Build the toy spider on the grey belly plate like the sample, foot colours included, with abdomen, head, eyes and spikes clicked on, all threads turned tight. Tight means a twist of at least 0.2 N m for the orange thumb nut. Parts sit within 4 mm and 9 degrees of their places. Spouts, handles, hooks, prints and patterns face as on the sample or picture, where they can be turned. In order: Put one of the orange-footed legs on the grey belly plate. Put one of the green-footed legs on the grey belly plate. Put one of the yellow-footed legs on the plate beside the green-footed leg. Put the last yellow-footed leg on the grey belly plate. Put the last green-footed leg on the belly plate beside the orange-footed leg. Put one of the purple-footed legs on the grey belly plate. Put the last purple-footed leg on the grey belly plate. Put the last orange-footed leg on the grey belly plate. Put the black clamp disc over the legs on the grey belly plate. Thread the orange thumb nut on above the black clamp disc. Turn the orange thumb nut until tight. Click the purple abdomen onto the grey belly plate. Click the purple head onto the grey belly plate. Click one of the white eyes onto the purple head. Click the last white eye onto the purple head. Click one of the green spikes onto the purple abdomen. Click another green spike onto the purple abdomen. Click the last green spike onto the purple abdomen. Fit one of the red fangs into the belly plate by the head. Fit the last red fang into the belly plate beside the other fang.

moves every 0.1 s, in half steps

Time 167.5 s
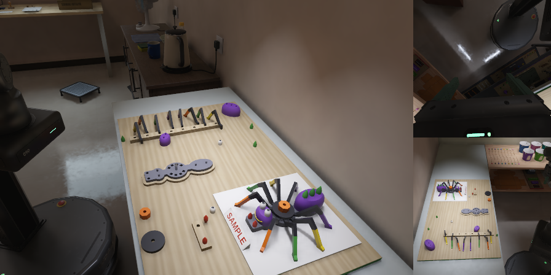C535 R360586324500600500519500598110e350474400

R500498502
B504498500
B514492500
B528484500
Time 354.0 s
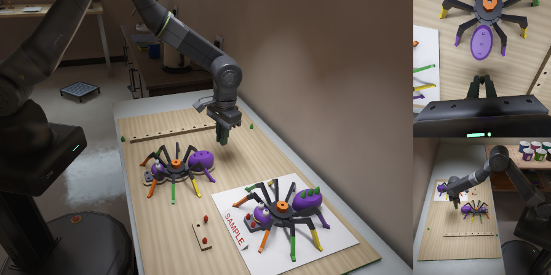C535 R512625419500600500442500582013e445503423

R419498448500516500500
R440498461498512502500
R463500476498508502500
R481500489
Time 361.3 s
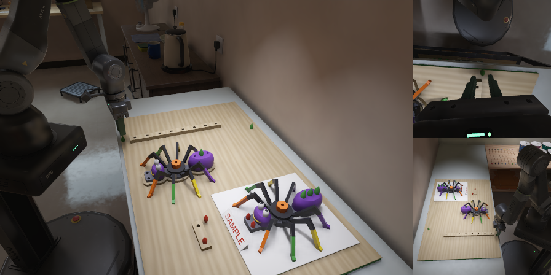C535 R427634445500600500451501587027e408485450

hold
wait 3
R500500498
hold
hold
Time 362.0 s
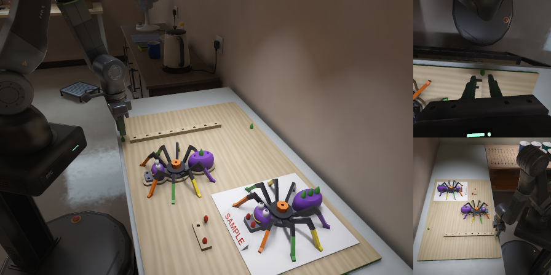C535 R427634445500600500451500587027e408485450

R500518500
R498536500
R498542500
R498538498
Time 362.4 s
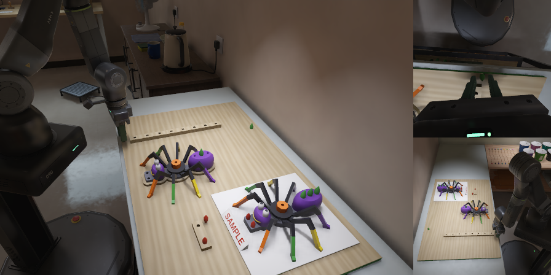C535 R427642445500600500451500587027e414491456

R500522498
R500506498
hold
R498500498500500500473
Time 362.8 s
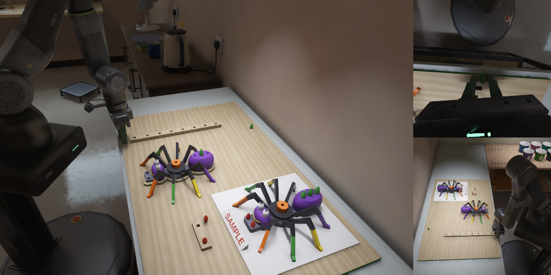C535 R427644445500600500451500587027e417494458

hold
hold
hold
hold
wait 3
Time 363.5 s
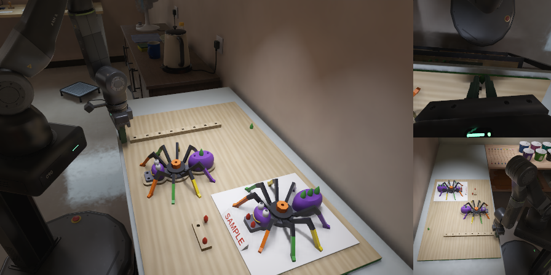C535 R427644445500600500451500587013e417494458

R500480498
R504460496
R519434487
R539416476
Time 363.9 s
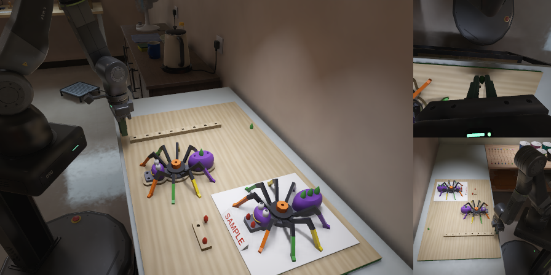C535 R430633443500600500451500587013e411486450

R562430463
R582456453
R593480449
R597494447
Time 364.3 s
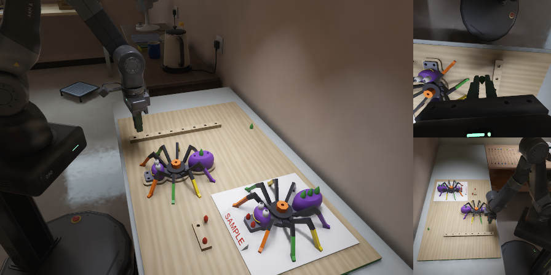C535 R445624435500600500451500587013e410480433

R597500447
R595502447498498498500
R595502447
R595502447
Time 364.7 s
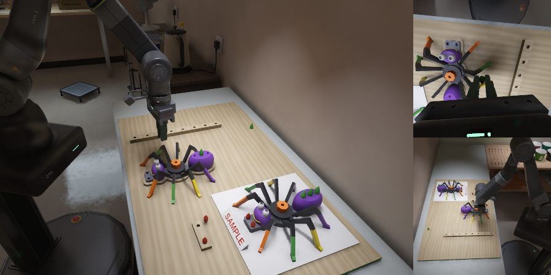C535 R470624422500600500450500587013e422485426

R595500447500498500500
R593500447
R582500453
R566498462
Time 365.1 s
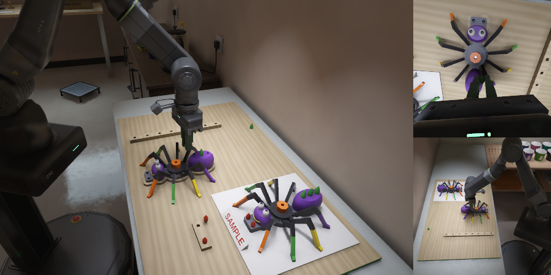C535 R487624412499600500450500586013e433491420

R543498476
R519500487
R506506496
R500512500
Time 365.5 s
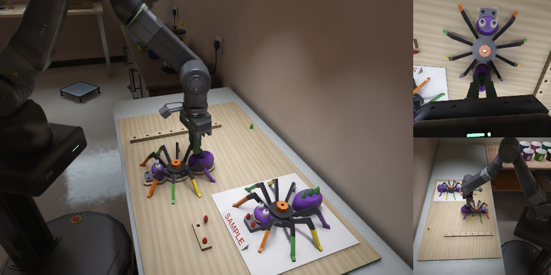C535 R494625408500600500450500586013e436494418

hold
R498502500
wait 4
R496498500
hold
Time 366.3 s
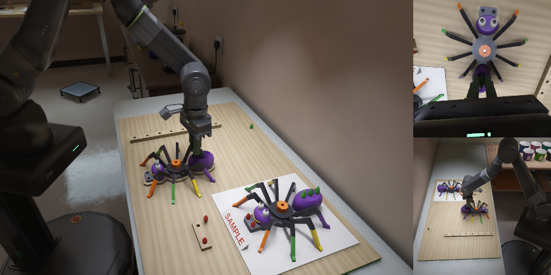C535 R494626408500600500450500586013e437495418

hold
hold
R498502500
R498506500
R498508500
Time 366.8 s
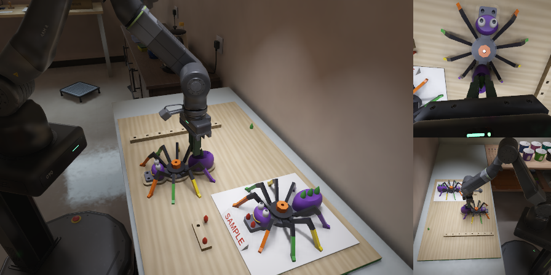C535 R494627408500600500450500586013e437495418

R498508500
R498508498
R498506498
R498504500
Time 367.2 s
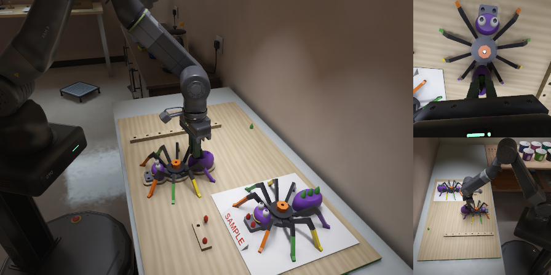C535 R494629408500600500450500586013e439496418

hold
hold
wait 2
R498500498500500500510
R498502498500500500508
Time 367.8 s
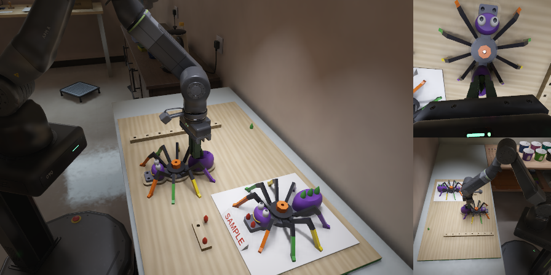C535 R494629408500600500450500586013e439496418

hold
hold
hold
R498498500
R498496500
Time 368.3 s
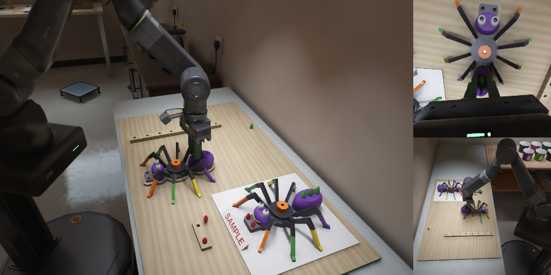C535 R494630408500600500450500586021e439497418

R498484500
R498474500
R498468500
R498470500
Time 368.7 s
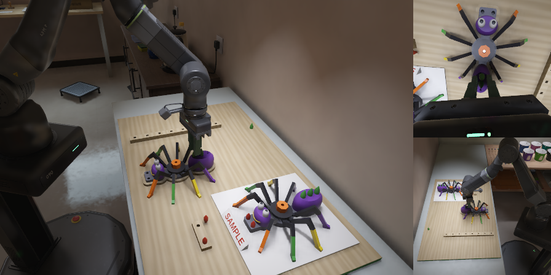C535 R494625408500600500450500586021e436494418

R498482500
hold
R500498498
R498498498500500500479
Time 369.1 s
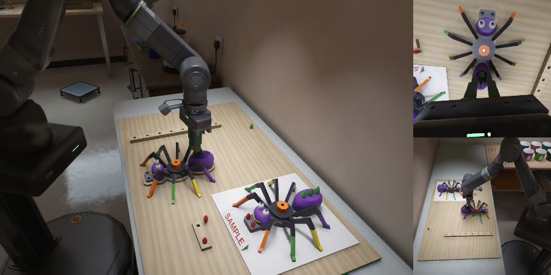C535 R494623408500600500450500586021e435493418

hold
hold
hold
hold
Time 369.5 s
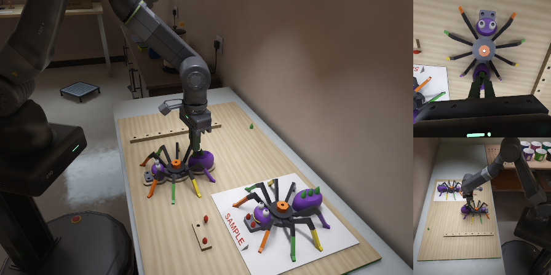C535 R494623408500600500450500586000e435493418

hold
R498500500
R498506500
R498512500
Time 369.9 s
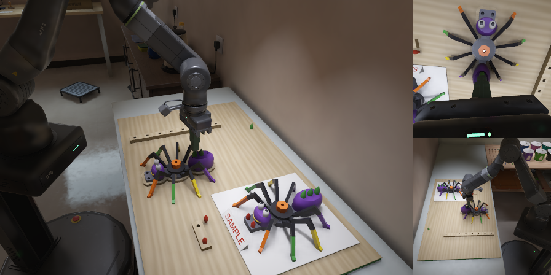C535 R493624408500600500450500586000e435493418

R498516500
R498520498
R498526498
R498532500
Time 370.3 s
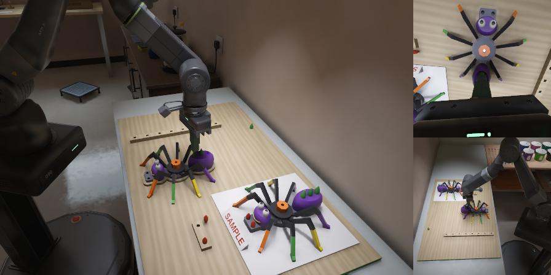C535 R494624408501600500450501586000e436494418

hold
R498532498
hold
hold
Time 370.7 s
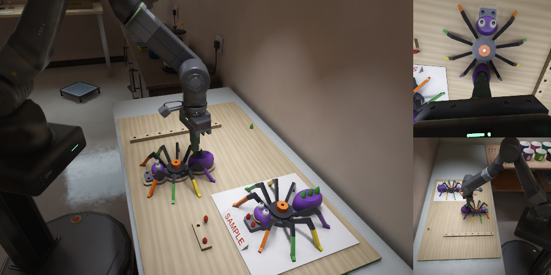C535 R494624408501600500450501586000e436494418

R498516498
R498500498
R498490500
R500482502
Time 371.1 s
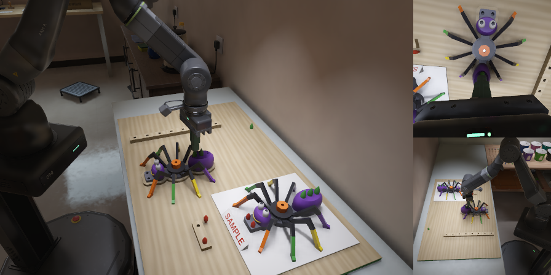C535 R494623409500600500450500586000e435493418

R509484512
R522494527500502498500
R539500548500506500500
R556498567500506500527
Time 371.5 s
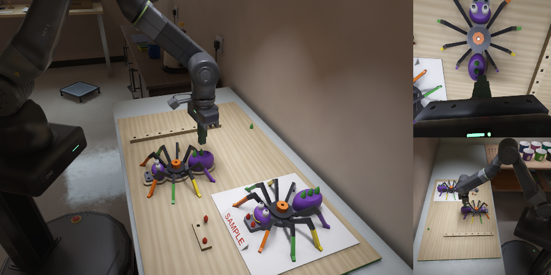C535 R501622417500600500452500588000e437495421

R564498579500506500500
R569498580500508498500
R569498580502508498500
R569500582502506500500
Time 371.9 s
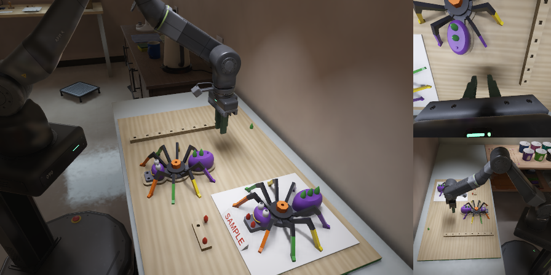C535 R516622435500600500457500590027e443503430

R569500582500506500500
R569498582500508498500
R569498580502508498500
R569500580502506500500
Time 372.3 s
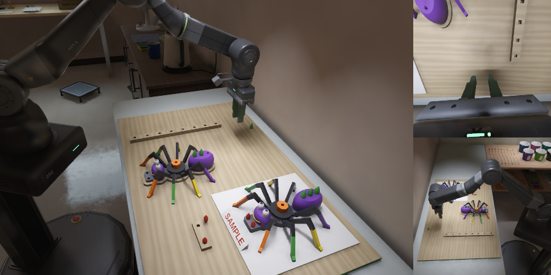C535 R532622453500600500462500593027e451516440

R569504580502506500500
R566512576502506498500
R556532565500506498500
R543552548
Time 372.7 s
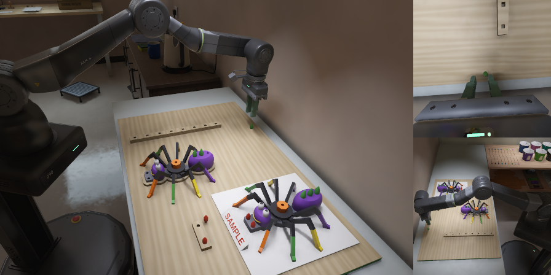C535 R546627469499600499466501594027e459537449

R524550527502502498500
R509534510502502498500
R500514502
R498504500
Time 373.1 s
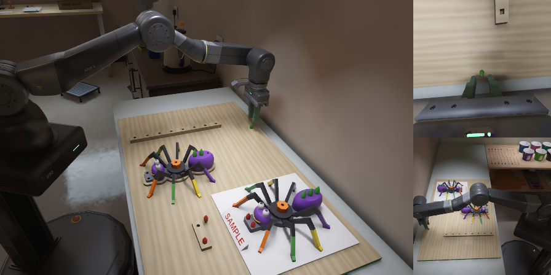C535 R548634472500600500467500594027e462548452

hold
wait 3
R498496496
hold
hold
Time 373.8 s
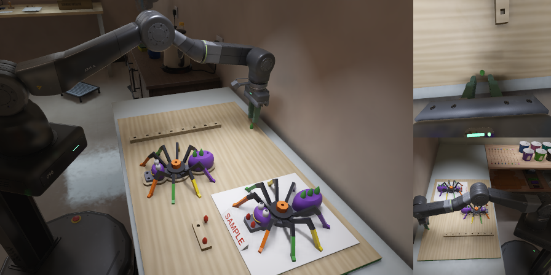C535 R548634472500600500467500594027e462547451

hold
R498516496
R498534496
R498542496
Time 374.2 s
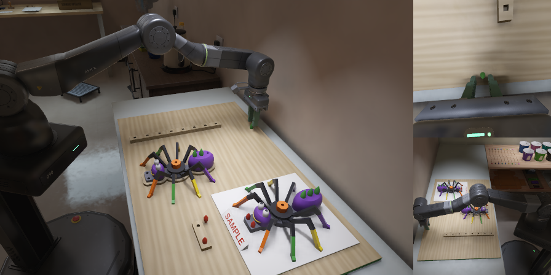C535 R548639471500600500467500594027e462549451

R498536498
R498520498
hold
hold
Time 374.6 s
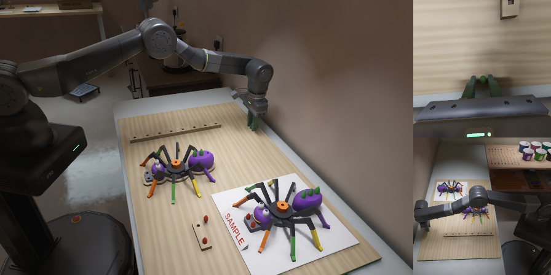C535 R548643471500600500467500594027e463553452

R496496498500500500473
hold
R498498500
hold
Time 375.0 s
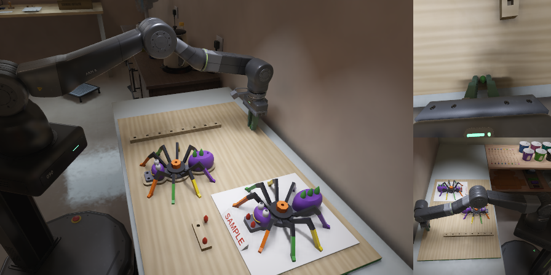C535 R548643471500600500467500594019e463552452

R498498498
hold
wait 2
R498480498
R496460498
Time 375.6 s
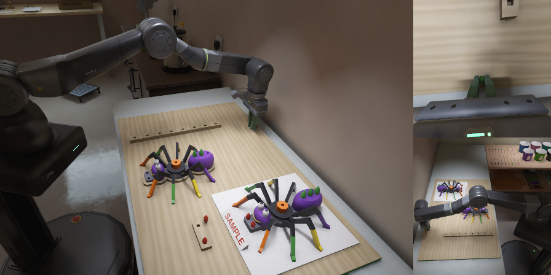C535 R548642471500600500467500594012e463552452

R489434491
R483418477
R465432454
R448462435
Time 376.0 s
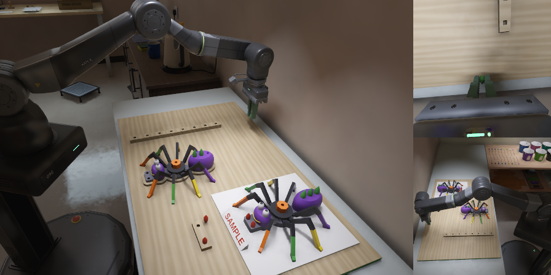C535 R546629468501600500467500594012e459536448

R439482419
R435492413
R433498412500498500500
R431498412
